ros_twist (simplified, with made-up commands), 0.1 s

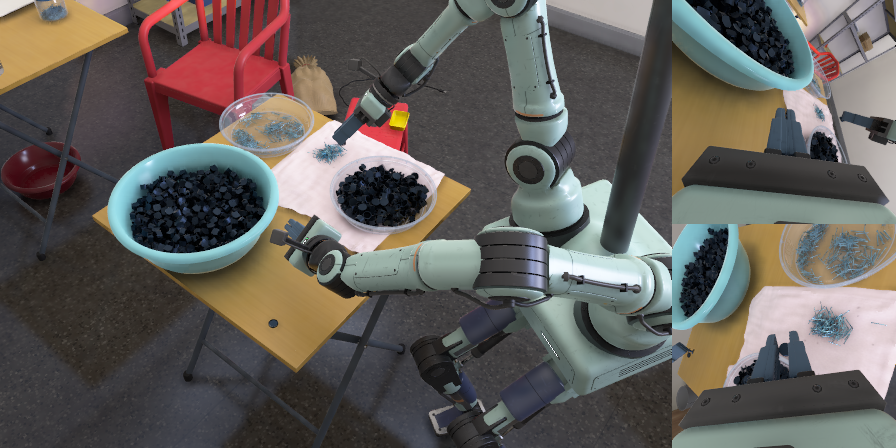R 223 -470 104, 69 -8 -72, -45 -83 -33, 17. L 398 -238 96, 12 -91 -39, -74 -34 58, 1. Camera 588 573 975, -22 -65 -72, -95 32 0

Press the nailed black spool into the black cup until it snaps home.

right_twist: {linear: {x: 0.062, y: 0.078, z: 0.029}, angular: {x: 0.45, y: -0.07, z: -0.11}}
right_gripper: {position: 0.000}
left_twist: {linear: {x: -0.014, y: -0.001, z: 0.014}, angular: {x: -0.26, y: 0.56, z: 0.35}}
left_gripper: {position: 0.000}
